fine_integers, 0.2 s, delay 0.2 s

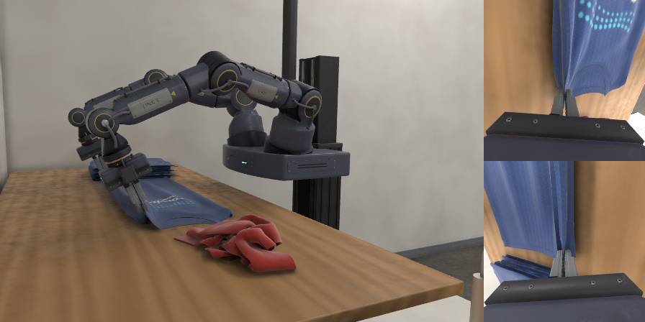R 576 -329 852, -39 0 -92, 92 0 -39, 3. L 580 297 851, -39 1 -92, -92 2 39, 4. Base. Camera 809 1300 1086, -44 -89 -12, -90 45 1
57616,-32917,85159,-20076,-19964,4010,337,58027,29694,85104,19859,-20203,-4123,404,0,0,0

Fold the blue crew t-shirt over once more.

59049,-32980,83133,-19880,-19735,4393,28,59497,29718,83145,19633,-19929,-4444,153,26,7,5
